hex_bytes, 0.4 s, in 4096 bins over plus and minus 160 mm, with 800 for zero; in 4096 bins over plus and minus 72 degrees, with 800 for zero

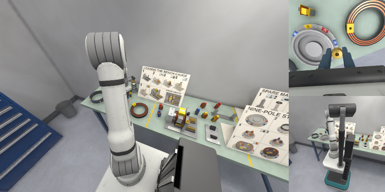R -152 562 568, -1 100 0, 72 1 -69, 26. Base. Head -69 44. Camera 691, 0 70 71, 100 0 0

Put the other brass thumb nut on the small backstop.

AC6C9171F80E800874FFF800800800800800
